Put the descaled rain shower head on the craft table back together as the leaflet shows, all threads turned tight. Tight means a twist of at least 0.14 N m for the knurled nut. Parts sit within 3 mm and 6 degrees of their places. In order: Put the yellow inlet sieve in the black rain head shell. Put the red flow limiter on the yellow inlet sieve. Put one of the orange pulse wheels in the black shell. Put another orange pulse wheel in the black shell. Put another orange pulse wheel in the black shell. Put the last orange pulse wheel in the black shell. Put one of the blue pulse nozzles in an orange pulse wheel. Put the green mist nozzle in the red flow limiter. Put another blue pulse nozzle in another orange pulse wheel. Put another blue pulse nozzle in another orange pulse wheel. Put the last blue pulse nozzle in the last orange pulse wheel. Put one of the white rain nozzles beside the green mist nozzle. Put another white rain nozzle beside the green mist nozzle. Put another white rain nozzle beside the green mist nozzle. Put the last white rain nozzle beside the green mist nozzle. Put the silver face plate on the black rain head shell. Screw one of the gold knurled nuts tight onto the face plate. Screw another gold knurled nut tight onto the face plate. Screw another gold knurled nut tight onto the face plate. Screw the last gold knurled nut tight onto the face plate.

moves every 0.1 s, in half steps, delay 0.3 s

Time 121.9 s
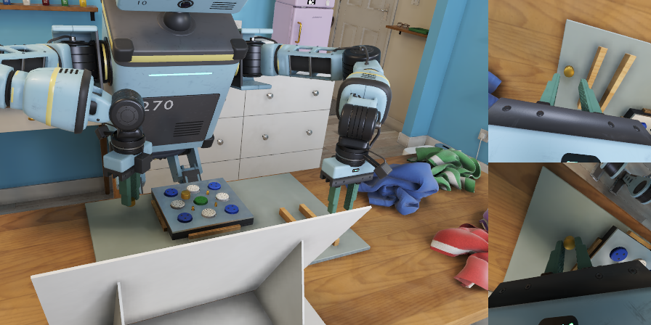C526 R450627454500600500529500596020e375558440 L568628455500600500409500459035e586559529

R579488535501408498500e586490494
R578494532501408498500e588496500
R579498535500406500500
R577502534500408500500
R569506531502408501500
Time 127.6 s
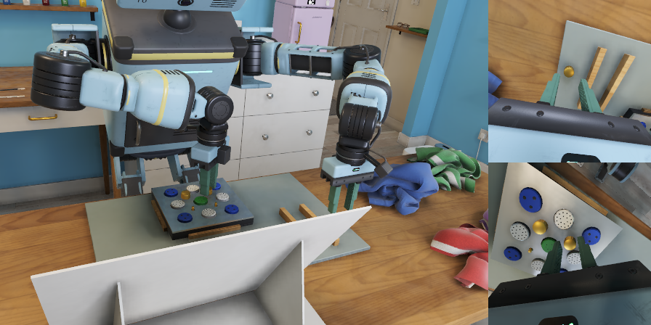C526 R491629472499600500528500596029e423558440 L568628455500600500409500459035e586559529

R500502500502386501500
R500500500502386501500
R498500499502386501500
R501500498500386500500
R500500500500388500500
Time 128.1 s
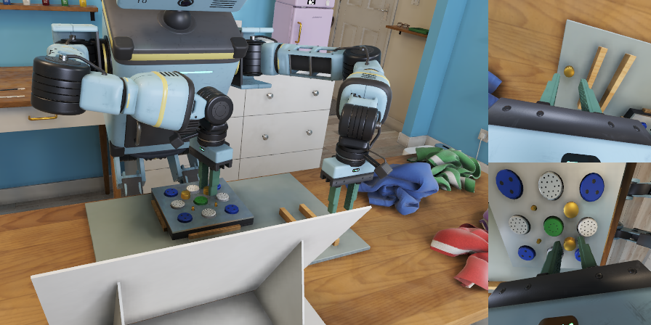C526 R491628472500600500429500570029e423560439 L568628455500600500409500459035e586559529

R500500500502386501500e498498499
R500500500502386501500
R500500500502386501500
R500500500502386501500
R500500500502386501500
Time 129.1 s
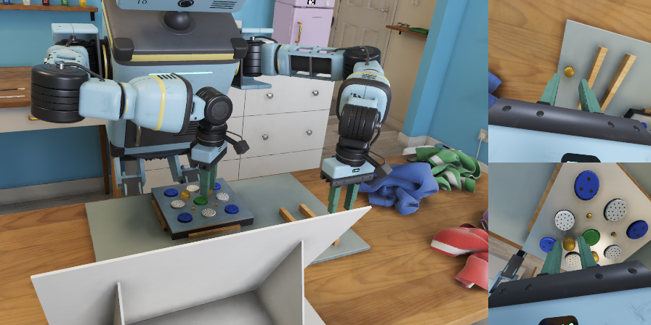C526 R491628472500600500478500402029e422563439 L568628455500600500409500459035e586560529

hold
R500500500500498500500
hold
hold
R500498500500548500481
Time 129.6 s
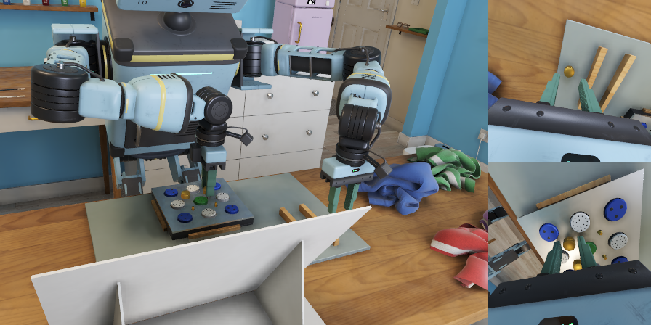C526 R491628472500600500531500405029e422563439 L568628455500600500409500459035e586560529

R500498500498596499500
R501500498498614499500e502494501
R501500498498614499500
R501500498498614499500
R501500498498614499500e502492501
R501500498498614499500
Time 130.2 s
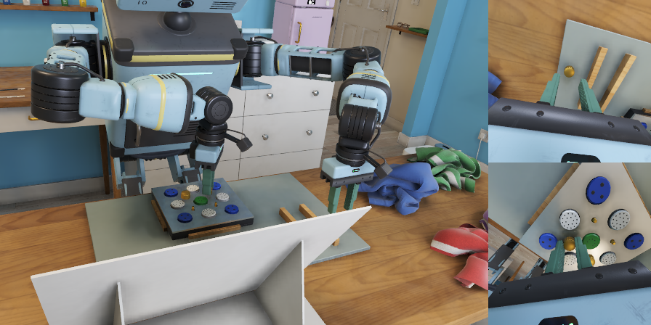C526 R491628472500600500477500403020e422563439 L568628455500600500409500459035e586560529

R501500498498616499500
R501500498498614499500
R501500498498614499500e501490503
R500500500498614499500
R500500500498614499500
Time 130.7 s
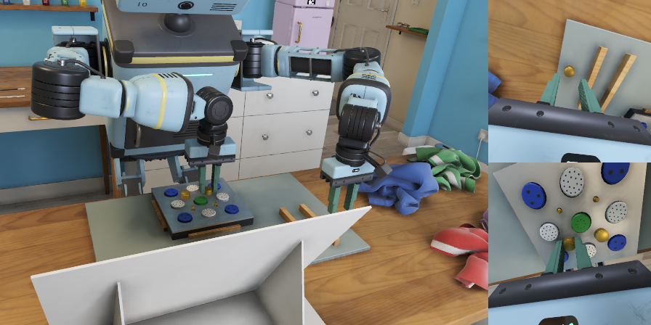C526 R491628472500600500403500474020e422562439 L568628455500600500409500459035e586560529

R498500499500614500500e502492501
R500500500498614499500
R500500500497614501500
R500500500498612499500
R500500500498614499500e500494500
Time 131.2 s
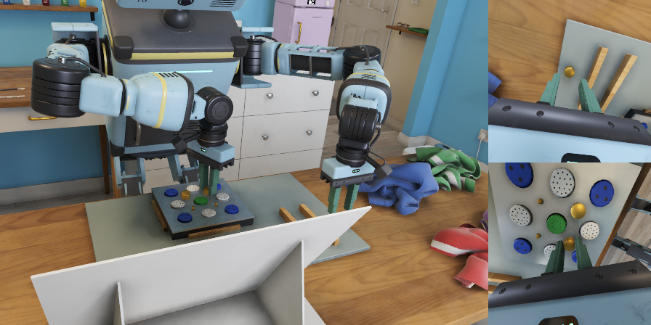C526 R491628472500600500431500572020e422560439 L568628455500600500409500459035e586560529

R500500500498614499500 Le500502500
R500500500498614499500
R500500500498614499500
R500500500500616500500
R500500500500616500500
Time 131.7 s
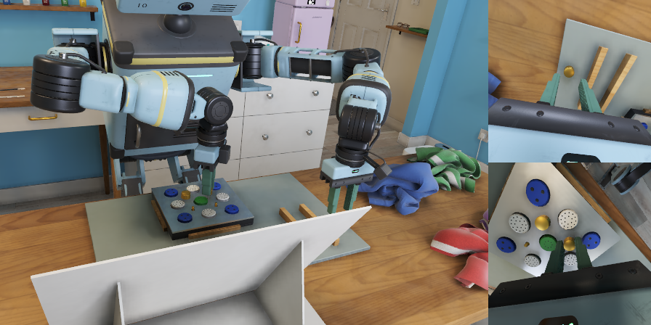C526 R491629472500600500530500596020e423559439 L568629455500600500409500459035e586561529

R500500500499614502500e504486502
R500500500497614501500
R501500498498614499500
R501500498498612499500
R501500498498610499510e501486503
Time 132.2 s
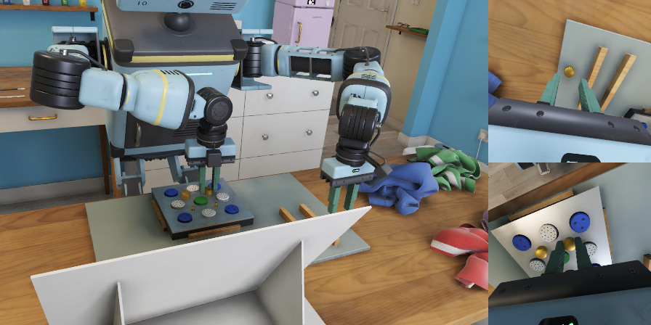C526 R491629472500600501598500519020e423557440 L568628455500600500409500459035e586560529

R501500498500546500509
R500500500500456500500
R499500502500400500500
R500500500502386501500
R500500500502386501500e499504497
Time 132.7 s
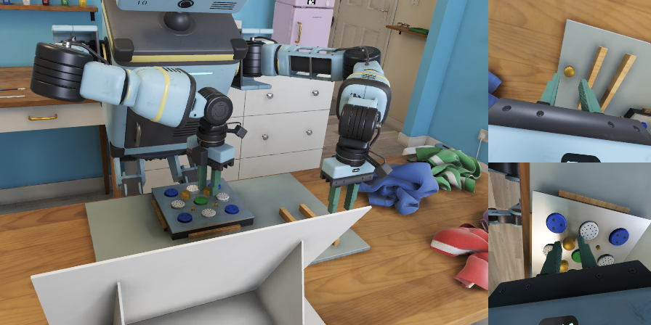C526 R491629471500600500578500437029e423554440 L568628455500600500409500459035e586560529

R500500500502386501500
R499500502500388500500
R499500502500386500500
R500500500502386501500
R500500500502388501500
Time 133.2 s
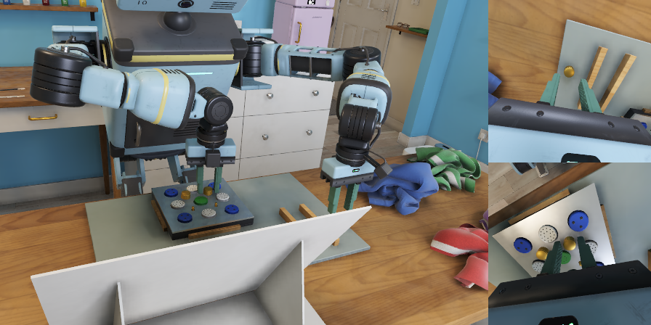C526 R491629471500600500597500522029e423556440 L568628455500600500409500459035e586560529

R500500500502386501500e498500499
R500500500502386501500
R500500500500386500500
R500500500501386498500
R500500500502386501500
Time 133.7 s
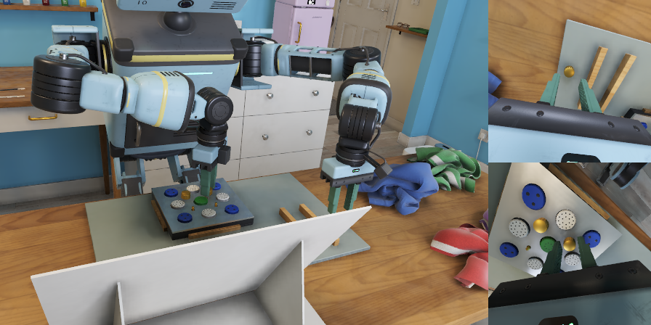C526 R491629472500600500528500596029e423559440 L568628455500600500409500459035e586560529

R500502500502386501500
R500500500502388501500e502498501
R498500499502386501500
R500500500500386500500
R500500500502386501500
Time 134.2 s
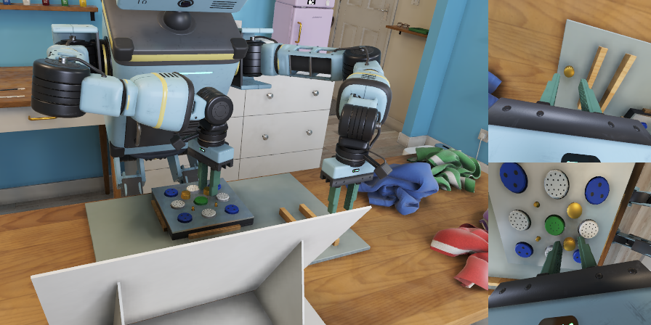C526 R491629472500600500422500563029e423561439 L568628455500600500409500459035e586560529

R501500498502386501500
R501500498502388501500e500500500
R500500500500386500500
R500500500500386500500
R500500500502388501500
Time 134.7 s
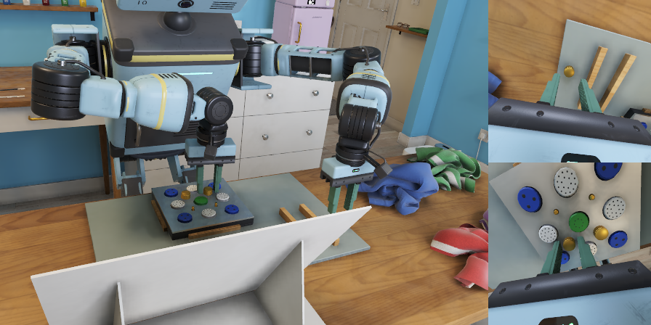C526 R491629472500600500404500472029e422562439 L568628455500600500409500459035e586560529

R500500500502388501500
R500500500502386501500e500500500
R500500500500406500500
R502500501500450500500
hold
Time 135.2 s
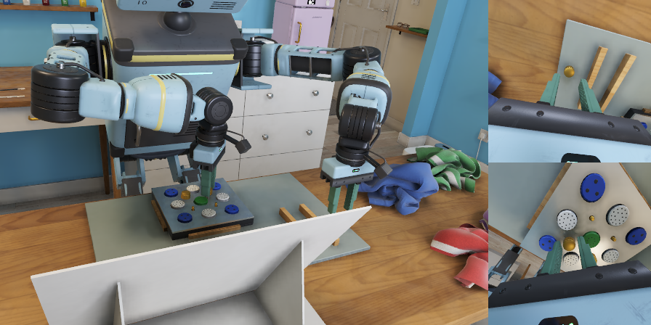C526 R491629471500600500488500401029e422564439 L568628455500600500409500459035e586560529

R500500500
hold
R500500500500522500481
R500498500500566500500
R500498500498600499500e500494500
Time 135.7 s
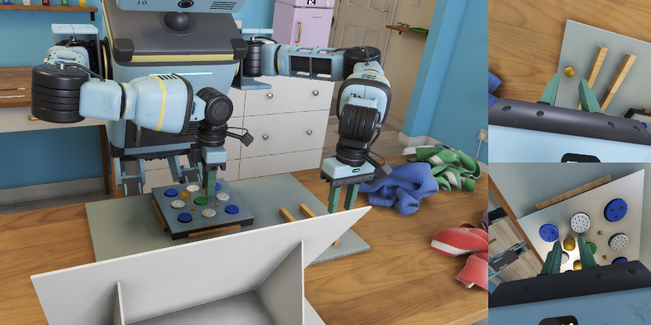C526 R491629471500600500531500405029e422563439 L568628455500600500409500459035e586560529

R498498499498614499500
R498498499498614499500
R498498499498614499500e499492502
R498498499498616499500
R500498500500614500500e502490501
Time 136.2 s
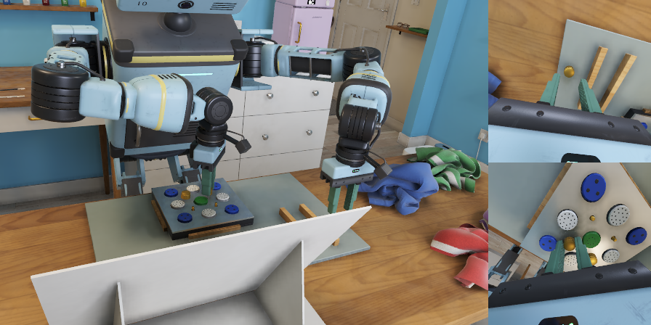C526 R491629472500600500467500406020e422563439 L568628455500600500409500459035e586560529

R500498500500614500500
R498498499497614501500
R498498499497614501500
R498498499498614499500e502494501
R500498500498614499500 Le500502500
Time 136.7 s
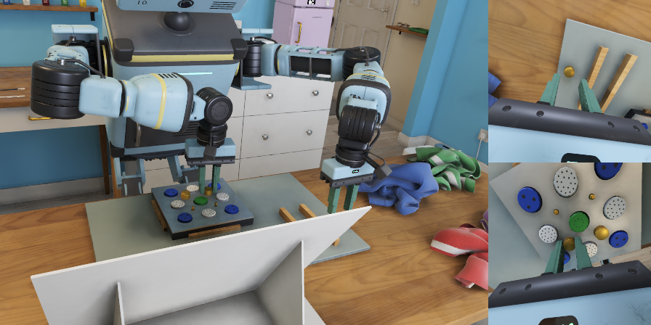C526 R491629472500600500401500483020e422562439 L568629455500600500409500459035e586560529

R500498500498614499500
R500498500498614499500
R498500499500614500500
R498500499500614500500
R500500500498616499500e501486503
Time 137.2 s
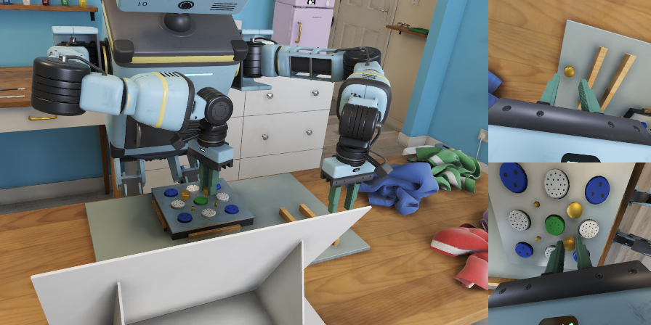C526 R491629472500600500438500578020e423560439 L568628455500600500409500459035e586560529

R500500500497614501500
R500500500497612501500
R500500500498614499500
R500500500498614499500e502490501
R500500500498614499500
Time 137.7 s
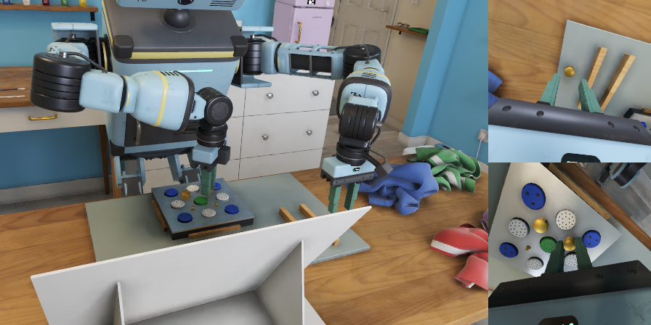C526 R491629472500600500538500592020e423558440 L568628455500600500409500459035e586559529

R500500500498612499500
R500500500500614500500e501486503
R500500500500616500500
R501500498498614499500
R501500498498592499510
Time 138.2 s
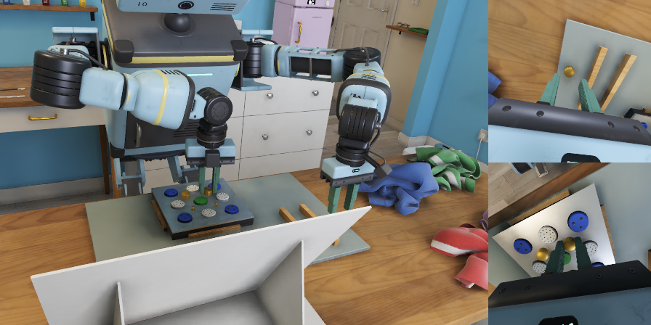C526 R491629472500600500599500511020e423557440 L568628455500600500409500459035e586560529

R501500498500512500509
R500500500500428500500
R499500502500392500500e501506498
R499500502502388501500
R500498500502388501500
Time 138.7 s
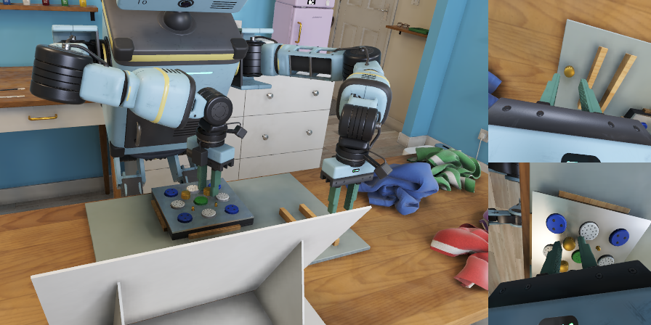C526 R491629472500600500577500436030e423555440 L568628455500600500409500459035e586560529

R500500500502386501500e499502497
R500500500500386500500
R500500500500388500500
R500498500500386500500
R498500499502388501500
